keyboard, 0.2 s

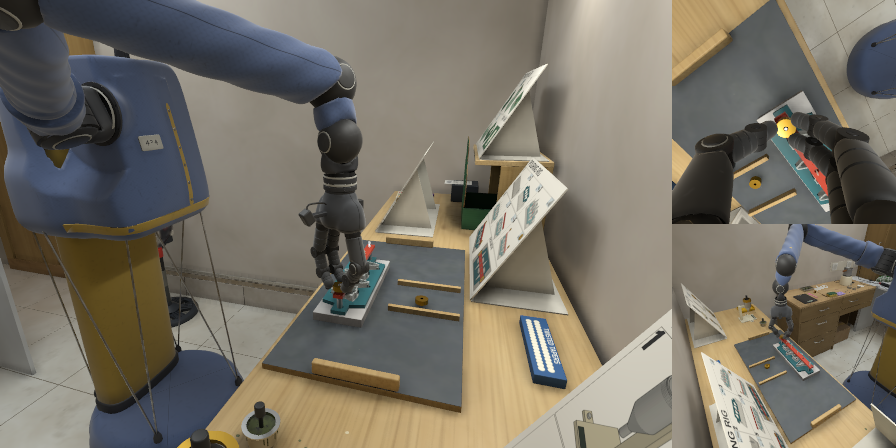R 4 328 661, -1 100 1, -58 -1 81, 15, tips 0 -20 176, 15 18 178, -15 17 178. Base. Camera 428, 0 31 95, 100 2 0

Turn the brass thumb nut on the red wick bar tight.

> a1 f1 e21 x15
